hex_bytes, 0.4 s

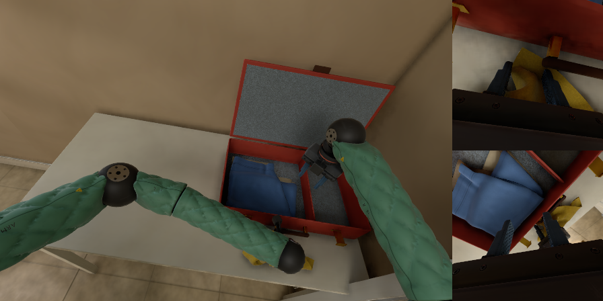R 345 542 362, 0 100 0, 68 0 -73, 50. L 260 777 243, 6 87 49, 99 0 -12, 50. Base. Camera 799, 9 76 64, 99 -12 0

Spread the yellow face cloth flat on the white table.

8008008008008008008C37FF7F88358008008008B4800800800
